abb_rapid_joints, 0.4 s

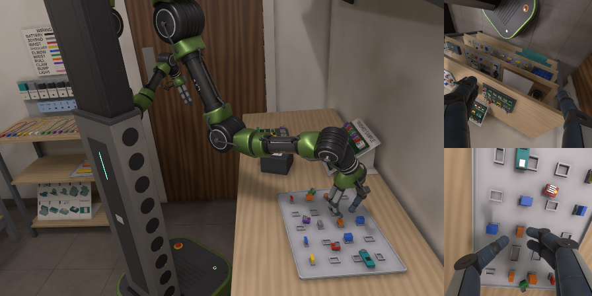R joints 87 16 85 29 -79 128, 155 -737 68, -4 4 -100, -82 57 5, 28, tips 0 -23 145, 12 22 147, -12 21 146. L joints 6 -3 130 0 -100 -132, 441 189 187, 0 -48 -88, 68 64 -36, 126, tips 0 75 145, 12 -74 147, -12 -74 147. Torso joints 671. Base. Camera -617 -991 679, 66 61 -44, 64 -76 -10
T_ROB_R: MoveAbsJ [87.0,16.2,85.4,29.2,-78.7,127.9], vmax, fine, tool0;
T_ROB_R: g_MoveTo 27.6;
T_ROB_R: Set_thumb [0.0,-23.1,145.4];
T_ROB_R: Set_index [11.5,21.6,146.8];
T_ROB_R: Set_middle [-11.5,21.4,146.4];
T_ROB_L: MoveAbsJ [5.6,-3.3,129.6,-0.2,-100.5,-131.7], vmax, fine, tool0;
T_ROB_L: g_MoveTo 126.1;
T_ROB_L: Set_thumb [0.0,75.2,145.4];
T_ROB_L: Set_index [11.5,-74.1,146.5];
T_ROB_L: Set_middle [-11.5,-74.1,146.5];
Set_torso [670.9];
Set_base [0.0,0.0,0.0];

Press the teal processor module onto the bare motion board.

T_ROB_R: MoveAbsJ [95.4,29.2,65.7,29.0,-71.3,126.9], vmax, fine, tool0;
T_ROB_R: g_MoveTo 27.2;
T_ROB_R: Set_thumb [0.0,-22.6,145.3];
T_ROB_R: Set_index [11.5,21.7,146.7];
T_ROB_R: Set_middle [-11.5,21.5,146.4];
T_ROB_L: MoveAbsJ [5.7,-3.3,129.6,-0.2,-100.5,-131.7], vmax, fine, tool0;
Set_base [0.1,0.0,0.0];
